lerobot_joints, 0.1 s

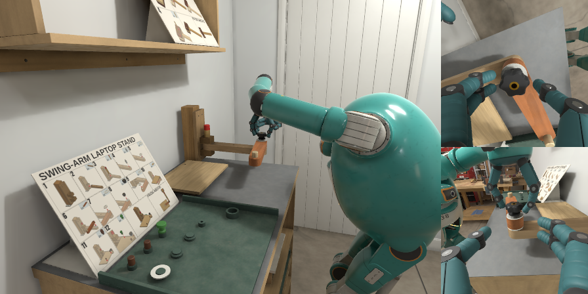R joints 49 56 -6 80 136 -91 18, 489 -228 180, -12 98 -17, 99 12 0, 70, tips 0 -44 145, 12 42 147, -12 43 147. L joints 120 18 -68 68 96 -100 61, 473 -114 180, 2 2 -100, -96 27 -2, 55, tips 0 37 145, 12 -36 147, -12 -36 147. Torso joints 438. Base. Camera 39 1124 510, 45 -85 -29, -89 -46 -3
{"right_j1.pos": 49.1, "right_j2.pos": 56.4, "right_j3.pos": -5.6, "right_j4.pos": 79.6, "right_j5.pos": 136.4, "right_j6.pos": -91.5, "right_j7.pos": 18.2, "right_grip.pos": 55, "right_thumb_x.pos": 0.0, "right_thumb_y.pos": -44.1, "right_thumb_z.pos": 145.2, "right_index_x.pos": 11.5, "right_index_y.pos": 42.4, "right_index_z.pos": 146.8, "right_middle_x.pos": -11.5, "right_middle_y.pos": 42.8, "right_middle_z.pos": 146.5, "left_j1.pos": 119.9, "left_j2.pos": 17.9, "left_j3.pos": -67.9, "left_j4.pos": 68.1, "left_j5.pos": 95.9, "left_j6.pos": -99.8, "left_j7.pos": 60.9, "left_grip.pos": 44, "left_thumb_x.pos": 0.0, "left_thumb_y.pos": 36.8, "left_thumb_z.pos": 145.5, "left_index_x.pos": 11.5, "left_index_y.pos": -35.6, "left_index_z.pos": 146.6, "left_middle_x.pos": -11.5, "left_middle_y.pos": -35.7, "left_middle_z.pos": 146.9, "t1.pos": 438.1, "forward.pos": 0.0, "left.pos": 0.0, "turn_left.pos": 0.0}

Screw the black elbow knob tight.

{"right_j1.pos": 49.1, "right_j2.pos": 56.6, "right_j3.pos": -5.5, "right_j4.pos": 79.9, "right_j5.pos": 136.5, "right_j6.pos": -91.4, "right_j7.pos": 18.4, "right_grip.pos": 56, "right_thumb_x.pos": 0.0, "right_thumb_y.pos": -44.3, "right_thumb_z.pos": 145.2, "right_index_x.pos": 11.5, "right_index_y.pos": 42.7, "right_index_z.pos": 146.8, "right_middle_x.pos": -11.5, "right_middle_y.pos": 43.2, "right_middle_z.pos": 146.4, "left_j1.pos": 121.2, "left_j2.pos": 18.5, "left_j3.pos": -69.6, "left_j4.pos": 68.2, "left_j5.pos": 97.8, "left_j6.pos": -98.4, "left_j7.pos": 89.8, "left_grip.pos": 35, "left_thumb_x.pos": 0.0, "left_thumb_y.pos": 28.8, "left_thumb_z.pos": 145.4, "left_index_x.pos": 11.5, "left_index_y.pos": -27.6, "left_index_z.pos": 146.6, "left_middle_x.pos": -11.5, "left_middle_y.pos": -27.2, "left_middle_z.pos": 146.9, "t1.pos": 437.1, "forward.pos": -0.2, "left.pos": -0.1, "turn_left.pos": 0.0}
